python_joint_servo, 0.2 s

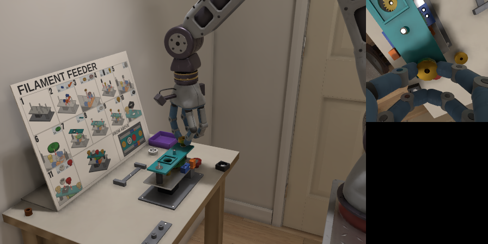R joints -1 19 116 -4 47 32, 752 -5 113, -3 -4 -100, 87 -49 0, 18, tips 18 -17 145, 18 18 145, -18 4 141, -18 -4 141. Torso joints 383. Base. Camera 396 762 495, 41 -83 -37, -90 -44 -1
arm.servo_j([-0.013, 0.325, 2.033, -0.061, 0.813, 0.564])
arm.gripper.move(0.018)
arm.move_thumb(0.018, -0.017, 0.145)
arm.move_index(0.018, 0.018, 0.145)
arm.move_middle(-0.018, 0.004, 0.141)
arm.move_ring(-0.018, -0.004, 0.141)
torso.move(0.383)
base.move(0.000, 0.000, 0.000)

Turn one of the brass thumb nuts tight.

arm.servo_j([-0.013, 0.324, 2.029, -0.055, 0.824, 0.682])
arm.gripper.move(0.003)
arm.move_thumb(0.018, 0.029, 0.111)
arm.move_index(0.018, -0.040, 0.091)
arm.move_middle(-0.018, -0.040, 0.097)
arm.move_ring(-0.018, 0.040, 0.097)
